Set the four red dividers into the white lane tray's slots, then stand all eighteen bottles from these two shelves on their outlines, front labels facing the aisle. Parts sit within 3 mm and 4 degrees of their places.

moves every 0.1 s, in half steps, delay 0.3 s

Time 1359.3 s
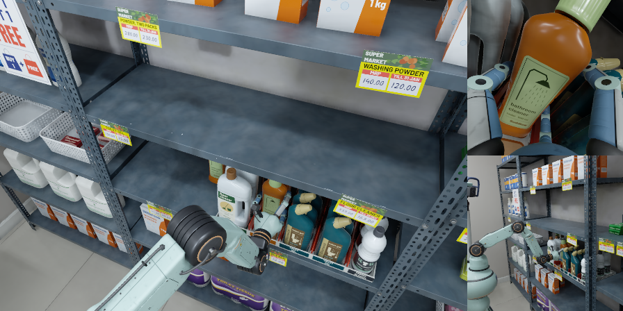C543 R535730441540500592592503460100t500440648i548530648m451530648e476655357

Rt500529497i487482498m515481498
Rt500532496i487479497m514478497
hold
hold
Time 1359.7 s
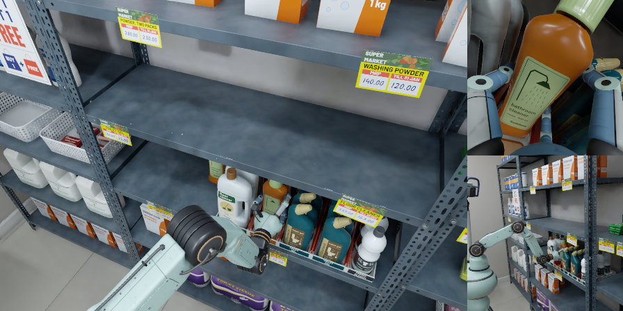C543 R535730441540500592592503460093t500443648i544529647m456529647e476655357

R500492498
R500488498
R500488500500500500500
Rt500515497i498494499m504494499
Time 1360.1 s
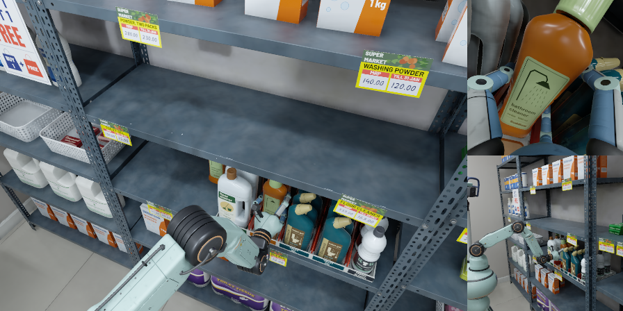C543 R535730441540500592592503460091t500443648i544528647m456528647e476655357

Rt500520496i497491499m506491498
Rt500523496i496488499m508487498
Rt500529495i496482499m511483498
Rt500534494i495479498m514479497
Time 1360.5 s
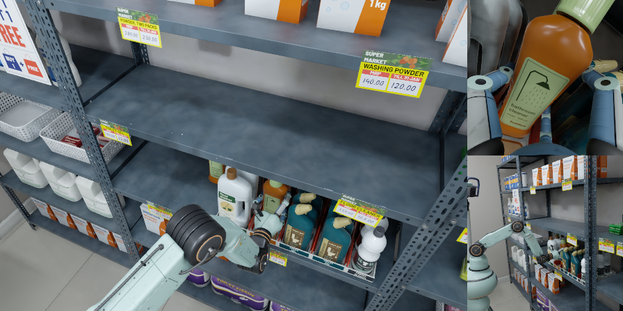C543 R535728441540500592592502460092t500443647i543529646m455529647e475654356

R500494500i492477498m513477497
hold
hold
hold
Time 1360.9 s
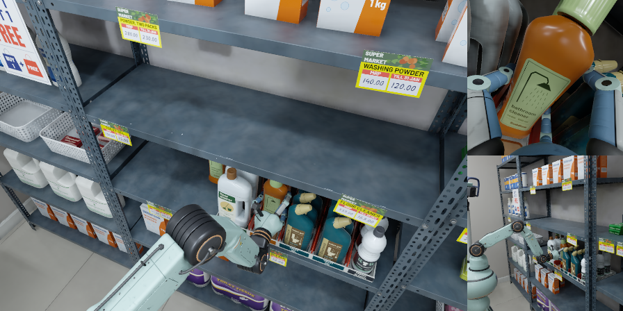C543 R535728441540500592592502460092t500444646i543529646m455529646e475654356

R496496496
R495494491
R493488487502500498500
R492480483
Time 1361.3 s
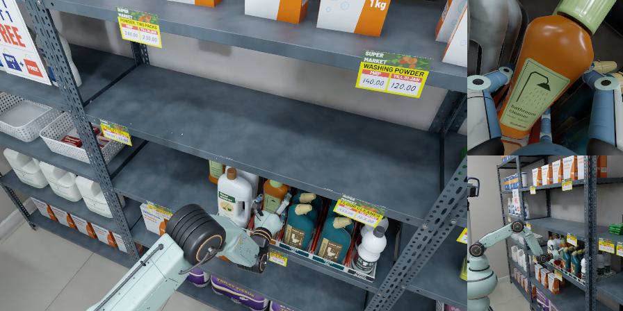C543 R535728441540500592592502460091t500444646i543528646m455528646e475653356

R487466474
R484452466
R475452457
R465458452
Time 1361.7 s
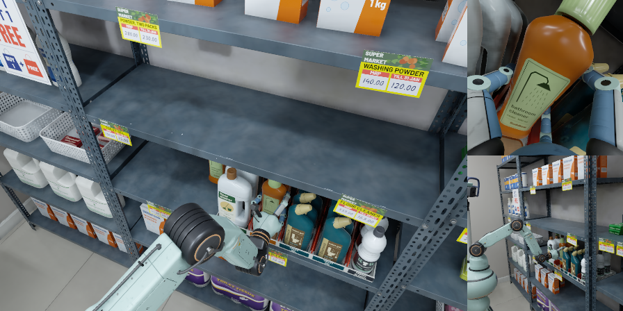C543 R533725438540499592592502460091t500444646i543528646m455528646e475651355

R457468455500498500500
R450474458500496500500
R441484469
R434492481
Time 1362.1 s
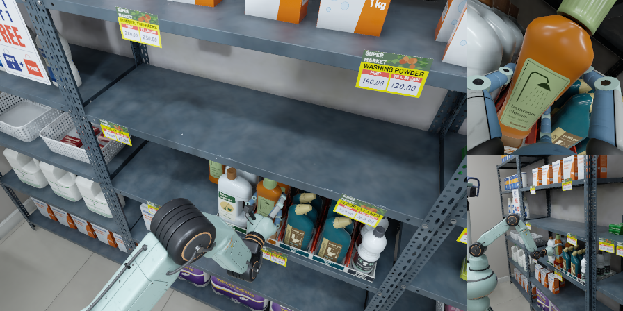C543 R527715428540499592592502460091t500444646i543528646m455528646e471640349

R428500494500498500500
R427504506
R426508514
R425508522
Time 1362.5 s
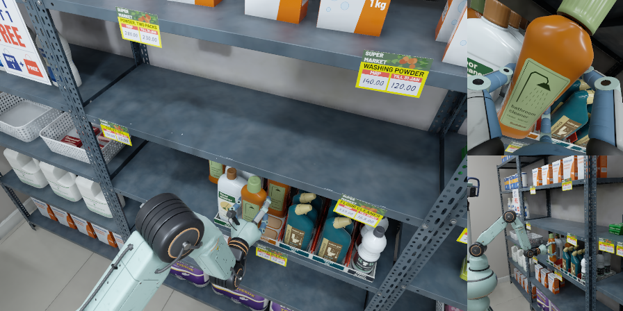C543 R513713422538499592592502462091t500444646i543528646m455528646e465633347

R425508528
R424510532
R426510534
R429510539
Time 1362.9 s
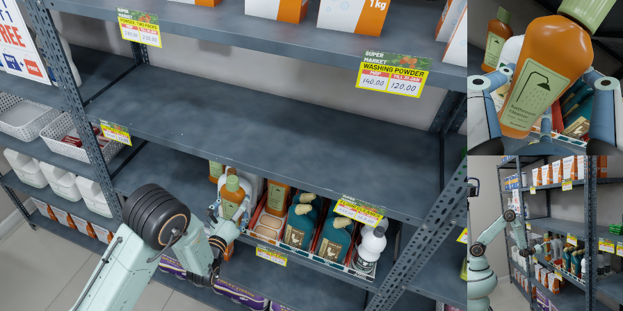C543 R497715426538499593593502462091t500444646i543528646m455528646e458631352

R437510541
R443510546
R450510551
R462512556
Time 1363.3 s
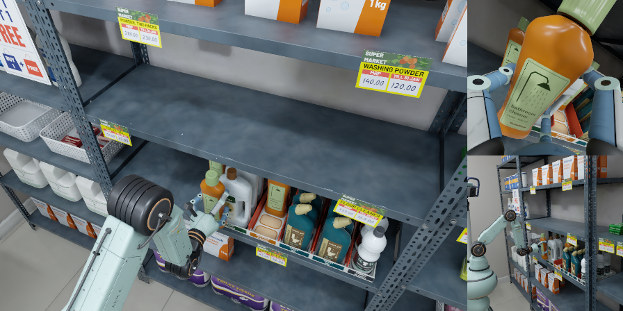C543 R481717434538499593593502462091t500444646i543528646m455528646e449633360

R477512564502498500500
R488512571
R502514577
R511514584
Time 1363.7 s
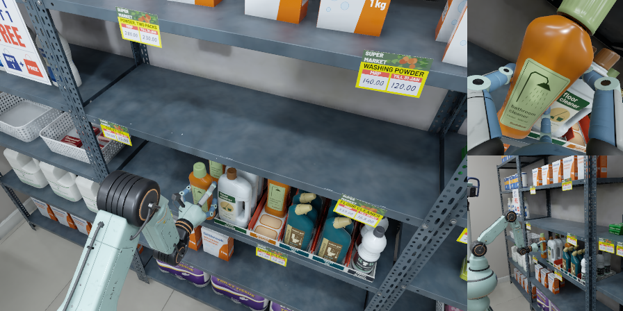C543 R471720446538499593593502462091t500444646i543528646m455528646e441636368

R516514588
R519514587498498502500
R517516568
R513518544500498500500
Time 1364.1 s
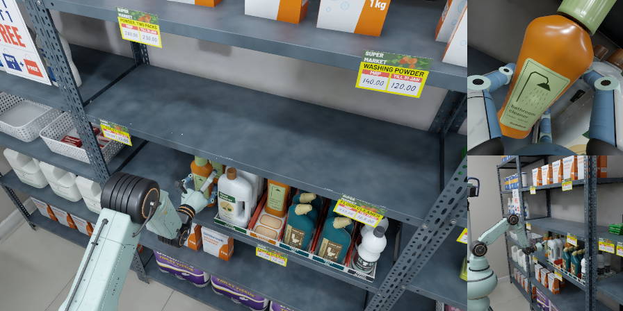C543 R472724464537498593593502463091t500444646i543528646m455528646e439644374

R508522521
R506520505
R502510498
hold
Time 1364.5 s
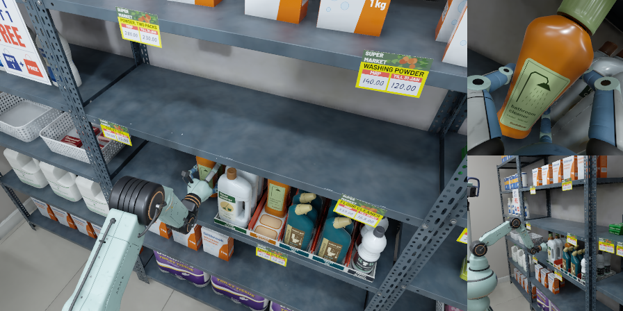C543 R475727477536499593593502464091t500444646i543528646m455528646e439653379

hold
hold
hold
hold
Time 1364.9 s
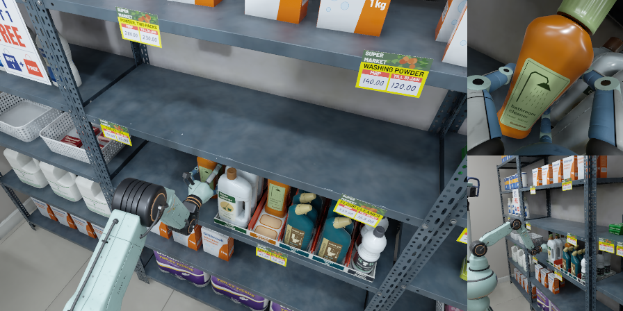C543 R475730478536499593593502464091t500444646i543528646m455528646e440655380

hold
Rt500486499i512507500m489506500
Rt500482498m490506501
Rt500478496i515509499m488507500
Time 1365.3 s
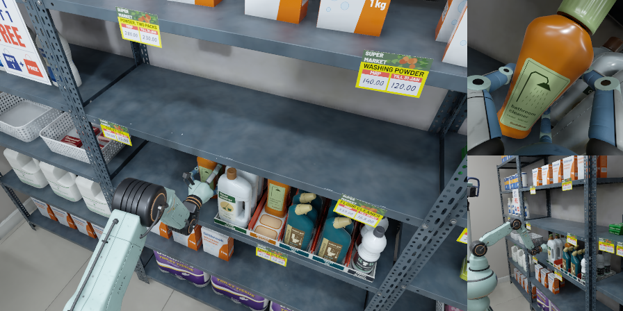C543 R476730478536499593593502464091t500444646i543528647m455528646e440655380

Rt500485498i514508498m490506500
R500504500t500494501i508504500m493504500
Rt500503503i505501501m494502501
Rt500507503i504499502m494502501
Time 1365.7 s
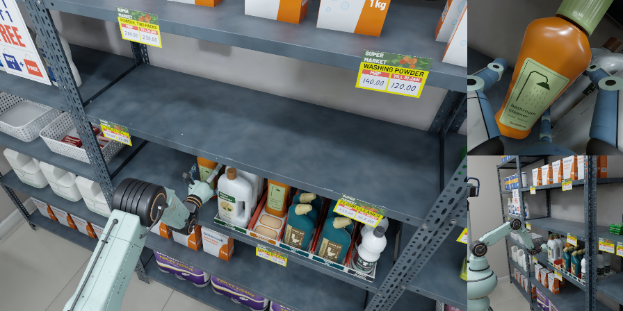C543 R475730478536499593593502464121t500425644i555536647m445534647e440655380

Rt500507502i504500501m494502500
Ri506502500m494503499
hold
hold
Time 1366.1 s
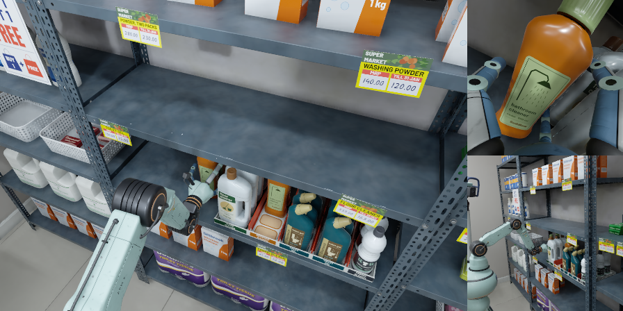C543 R476730478536499593593502464132t500426646i564538647m436538648e440655380

hold
Rm499500500
R497500488
R490500467
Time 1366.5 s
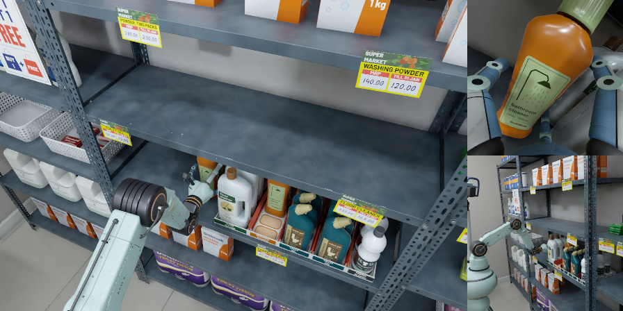C543 R476730478536499593593502464137t500429647i569540647m432540647e440655380

R482498444500502500500
R474496427
R471496418
R475496419
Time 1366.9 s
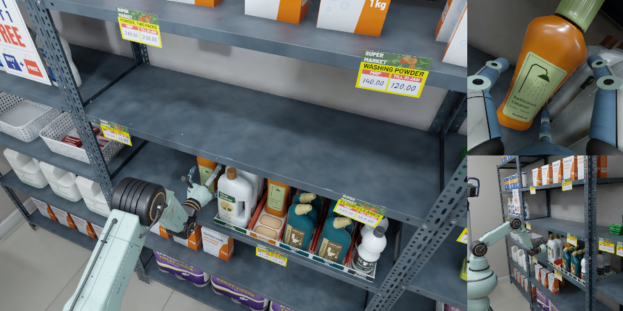C543 R474731473536499593593502464138t500429647i569540647m431540647e440654379

R484496424500502500500
R497494431
R513494437500502500500
R530496445
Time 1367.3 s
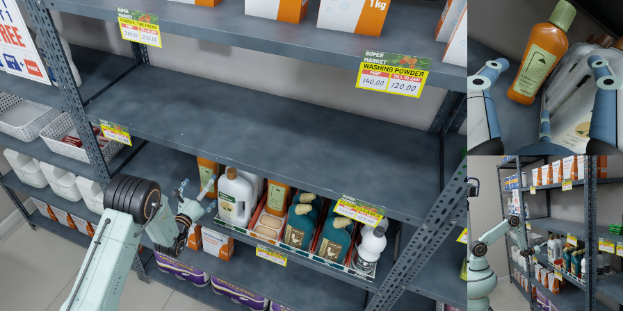C543 R468730455537499593593502463138t500429647i569540647m431540647e439647376

R546496449500502500500
R559496454
R569498457
R577498460
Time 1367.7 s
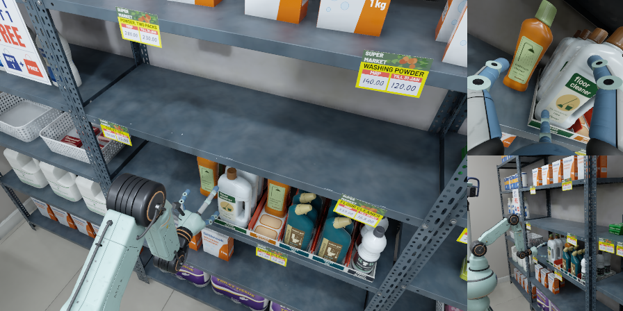C543 R472729441538500592592502462138t500429647i569540647m431540647e442644373

R583496459
R589496459
R591498462500502500500
R590498464
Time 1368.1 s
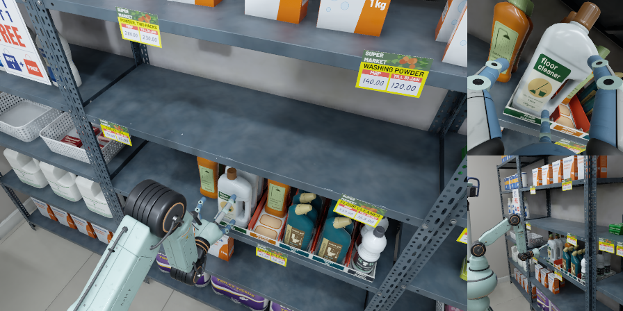C543 R488728432538500592592502462138t500429647i569540647m431540647e454643366

R586498469
R581498477
R574500490500502500500
R566502503
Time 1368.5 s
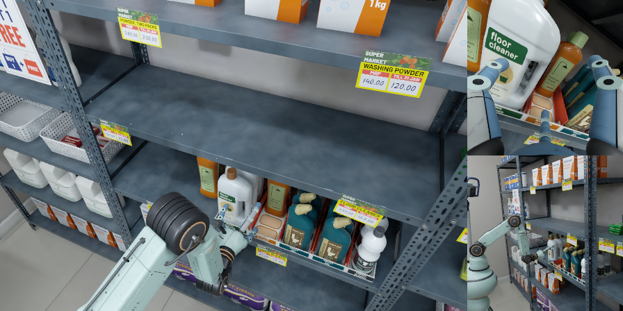C543 R508728423539500592592502461138t500429647i569540647m431540647e467643357

R554504518500502502500
R541504531500504502500
R530506537
R522508539
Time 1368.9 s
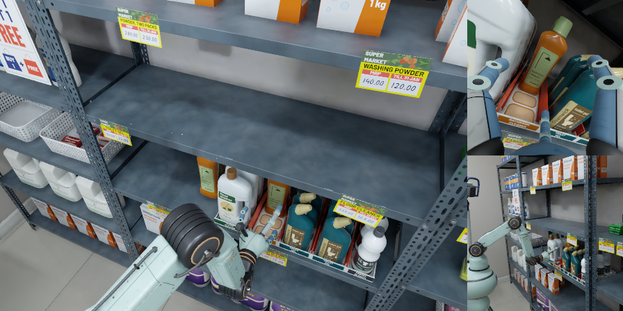C543 R524728422540499592592502460138t500429647i569540647m431540647e475646351

R513506528
R505502513
R500500502
hold
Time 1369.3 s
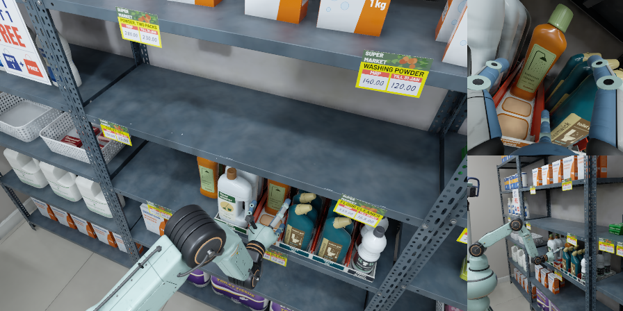C543 R530729430541500591591503459138t500429647i569540647m431540647e476650353

hold
Rt500498500i497498500m503498500
hold
Rm504498500
Ri496498500m504498500
Rt500500499
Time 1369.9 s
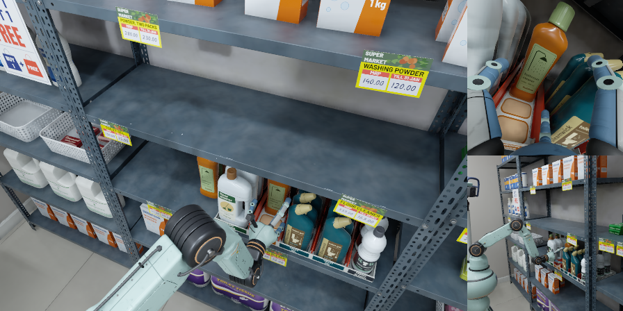C543 R530729431541500591591503459137t500429647i568540647m431540647e475650354

hold
hold
Rt500499499i500500499
Rt500499500
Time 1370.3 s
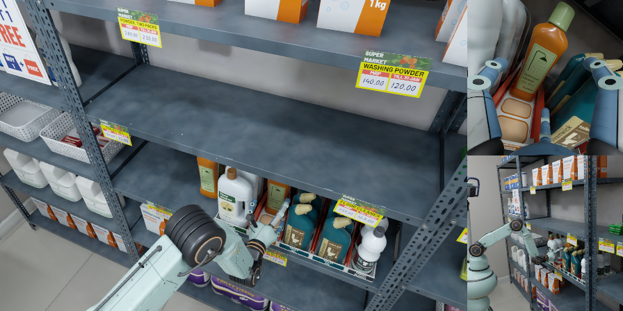C543 R530729431541500591591503459130t500428647i563537647m437537647e476650354

Rt500498501
Rt500498501
Rt500498501
R502500502
R506500515t500501500
R513500530t500502499
R520500540t500503499
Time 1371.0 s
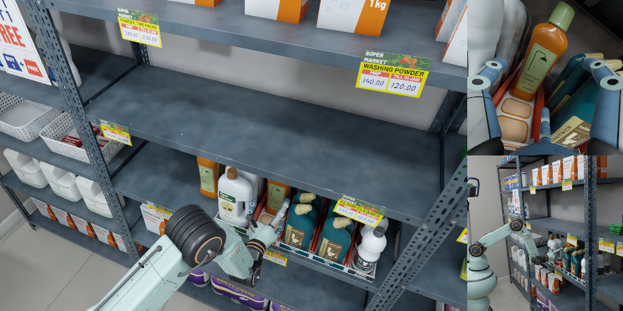C543 R530729431541500591591503459130t500426647i563537646m437537647e476650354

R521502545t500502498
R523502545t500500499
R521500545t500499500
R519500544500498500500t500498501
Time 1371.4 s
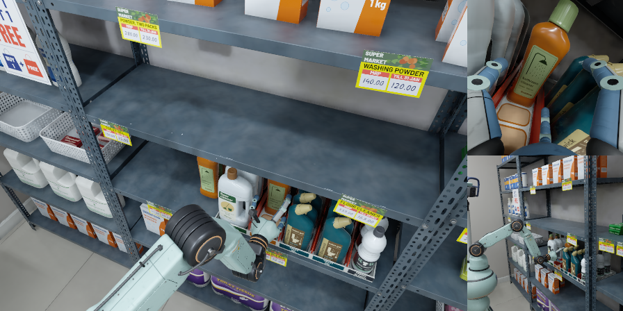C543 R533729436541500591591502459129t500428647i563537646m437537647e475653356

R519498544
R518500538
R513500530
R506500515
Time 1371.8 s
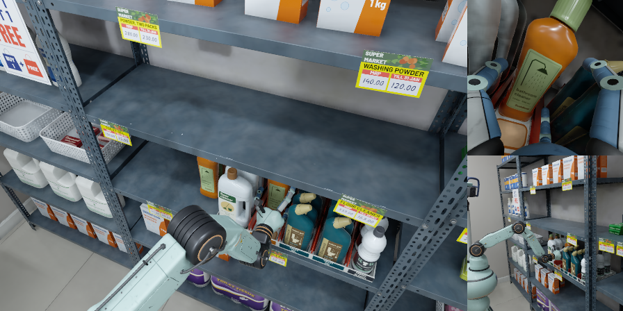C543 R538729446541500591591502459129t500428646i563537646m437537647e475658359

R502500504
hold
hold
Rt500515502i486491502m512493501
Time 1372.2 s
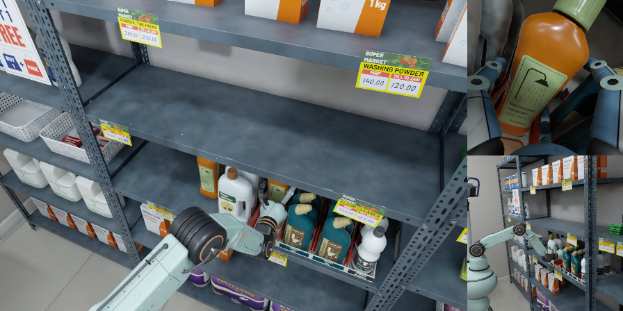C543 R541729453540500591591502460130t500427647i563537646m437537647e476661361

Rt500517502i484491502m514492502
Rt500515501i486491501m513492501
Rt500513500i490494499m511494500
Rt500514500i489492499m509494499
Rt500517500i487490499m510492499
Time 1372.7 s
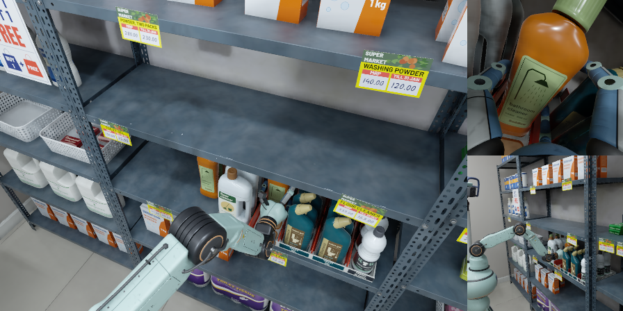C543 R541729453541500591591502460109t500437648i553531648m445532648e475661361

Rt500520498i486486498m511489498
Rt500524498i486483498m512487498
R500500500t500527497i486481497m513484498
Rt500530497i486478497m514481498
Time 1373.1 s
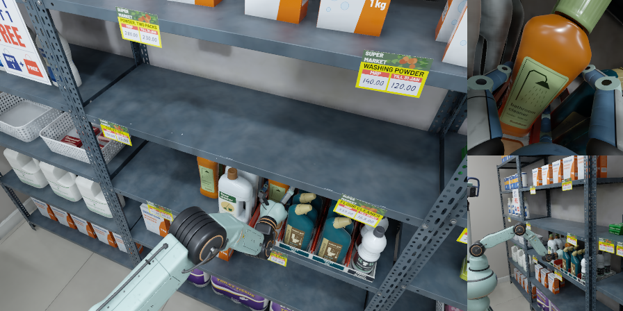C543 R541729453541500591591502459097t500441648i546529647m453529648e475661361

hold
hold
R500492500t500512498i498496499m504494499
R500488500t500519496i498493499m506491498
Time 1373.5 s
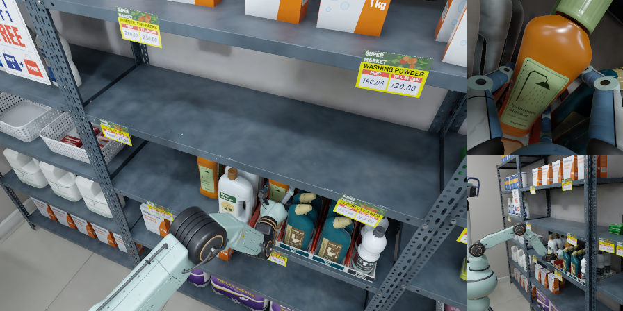C543 R541729453541500591591503459092t500442648i543528647m455529647e475661361

R500488500t500523496i497490498m508487498
R500492500t500529495i497485498m511483498
Rt500534494i496480498m512482498
Ri494479498
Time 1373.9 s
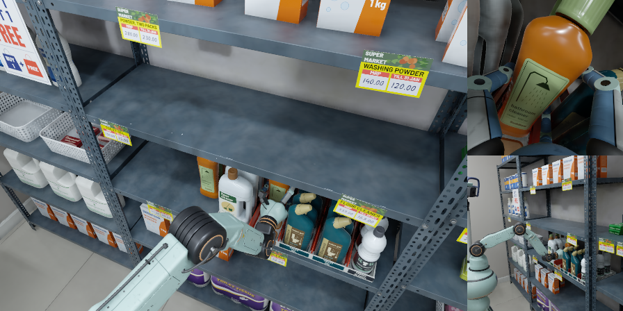C543 R541729453541500591591502459093t500443646i543529647m454529647e475660360

R498496500
hold
R500496498
hold
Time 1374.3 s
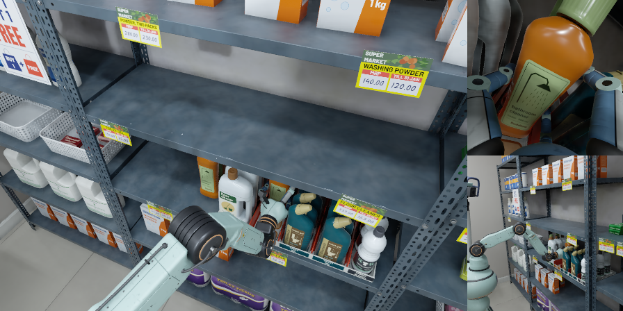C543 R541728453541500591591502459092t500444646i543529646m454530646e475660360

hold
hold
R498496498
R497492494
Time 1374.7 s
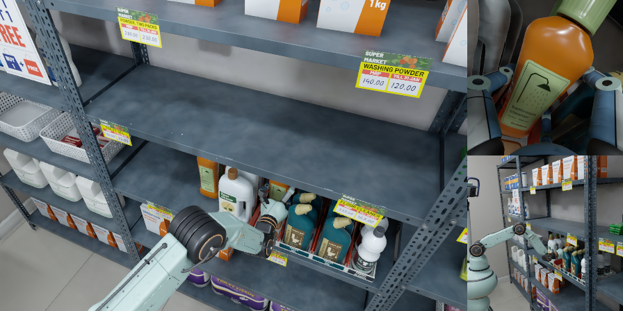C543 R541728453541500591591502459092t500444646i543529646m454530646e475660360

R493486487
R490482481
R485476470
R482472460
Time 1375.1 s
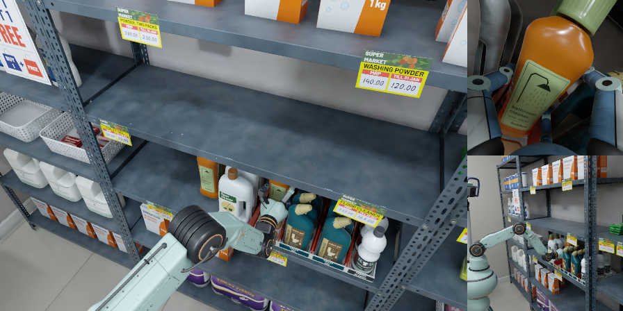C543 R541727452541500591591502459092t500444646i543529646m454530646e475659360

R479468451
R477468449
R473468449
R468470446498498500500
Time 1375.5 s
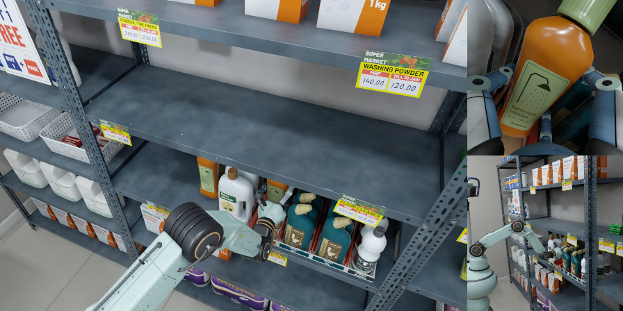C543 R538723446541500591591502459092t500444646i543529646m454530646e474652357

R460474443
R454478445500498500500
R449482452502496500500
R444486462
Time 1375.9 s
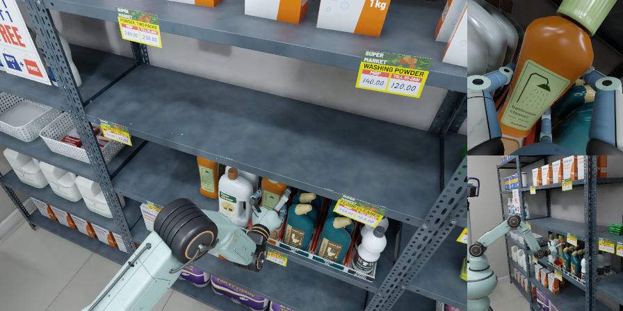C543 R531716435540501592592502460092t500444646i543529646m454530646e471642351

R438492475500498500500
R431498488
R426502500500498500500
R426506510
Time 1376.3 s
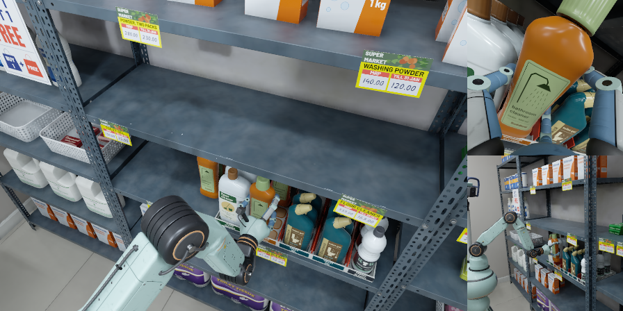C543 R520713424539500592592502461092t500445646i543529646m455530646e467634346

R428508518
R425508524
R424510530
R428510534
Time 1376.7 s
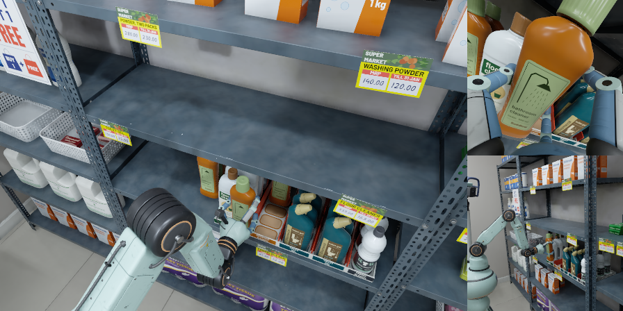C543 R504713424538500593593502462092t500445646i543529646m455530646e461631349

R430512537
R433510539
R439510542
R445512546
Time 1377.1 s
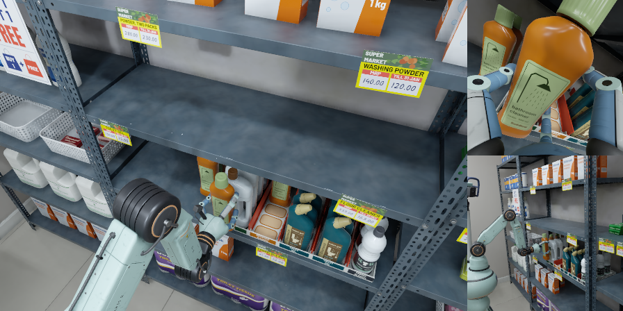C543 R488716430538500593593502462092t500445646i543529646m455530646e452632357

R454514553
R465516559
R474522568
R480526574
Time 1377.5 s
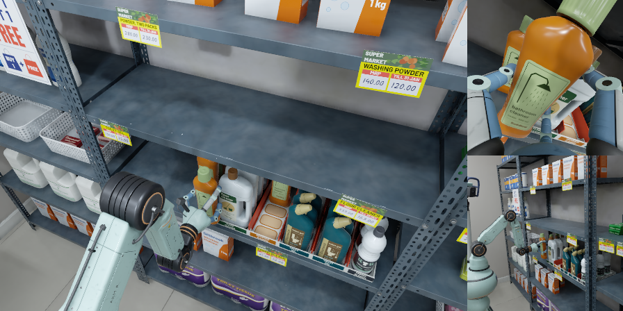C543 R475719440538500593593502462092t500445646i543529646m455530646e443634365

R487528563
R491528545500498502500
R496526522
R500520504
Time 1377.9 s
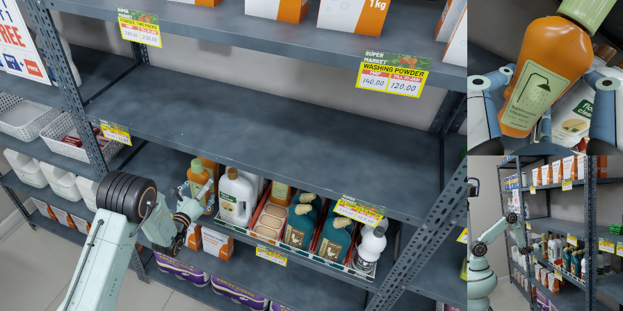C543 R469724455538500593593502462092t500445646i543529646m455530646e437641373

R502510498
hold
hold
hold
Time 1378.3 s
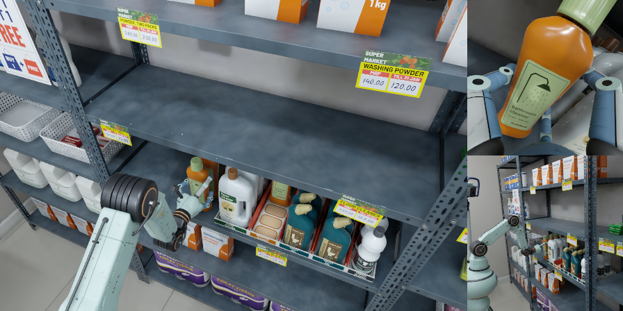C543 R467730461537500593593503463092t500445646i543529646m455530646e437648377

hold
hold
hold
Rt500485499i512507500m489506500
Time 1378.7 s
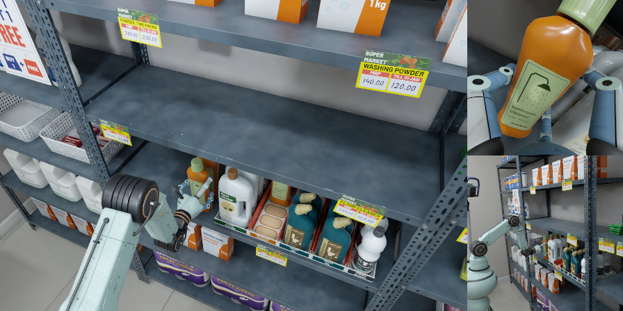C543 R468730461537500593593503463092t500445646i543529646m455530646e437648377

Rt500481498i509506501m492505501
Rt500478496i511507500m491505501
Rt500485498i510506500m493504501
R498502500t500495501i507503501m494502501
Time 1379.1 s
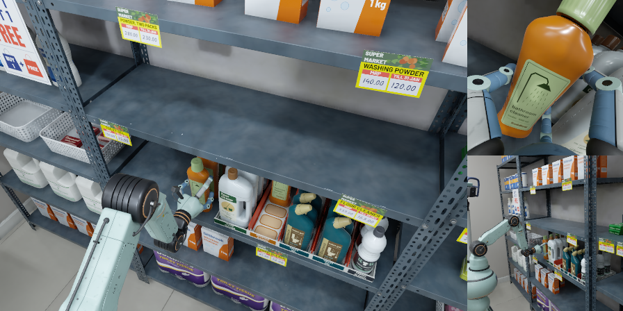C543 R468730461537500593593503463093t500443646i544529646m454530646e437648377

R500502500t500503503i505500501m494501501
Rt500507502i505499501m493501500
Rt500506502i505500501m493502500
Ri505501500m493502499
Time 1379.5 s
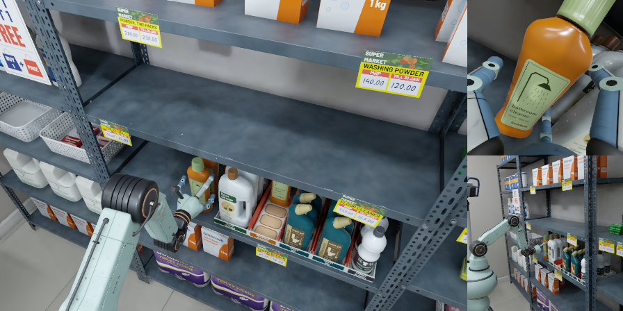C543 R467730461537500593593503463127t500421644i557537647m443536648e437648377

Ri506502500m494503499
Rt500501500i506503499m494503499
Ri506503499
R498500498
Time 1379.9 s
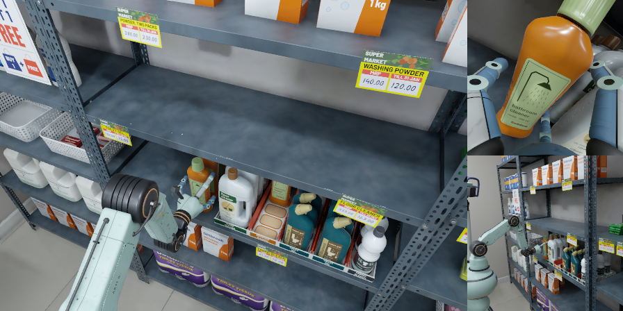C543 R468730461537500593593503463131t500428646i564537648m435538648e437648377

R496496479
R492492461
R488494446498502500500
R489498438496502500500
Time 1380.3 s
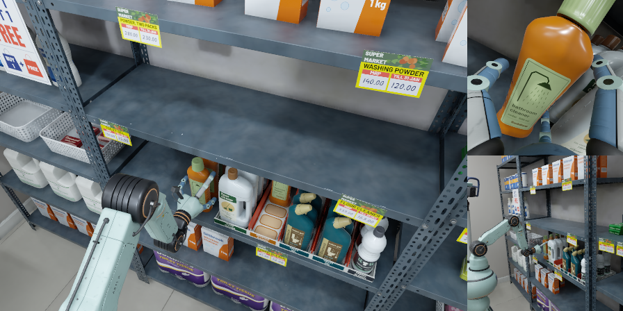C543 R468730461537500593593503463140t500429647i570541647m429541647e437648377

R509502433492502501500
R536504431490504503500
R558504432492504503500
R571504435496506502500
